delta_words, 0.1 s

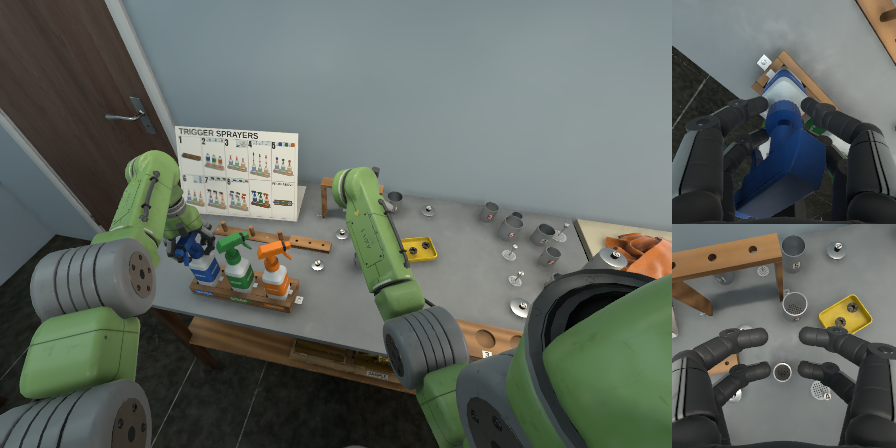R 95 611 591, 22 82 53, 92 0 -38, 25, tips 18 -21 131, 18 21 131, -18 21 131, -18 -21 131. L -366 641 486, 0 100 0, 86 1 51, 30, tips 19 23 146, 18 -23 146, -18 -23 146, -18 23 147. Base. Head -22 48. Camera 811, 0 74 67, 100 0 0

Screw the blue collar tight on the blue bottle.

R right 0 open 1t500500500i500500500m500500500r500500500 L away 1 tipaway 0 open 1t500500500i500500500m500499500r500500500 B500500500
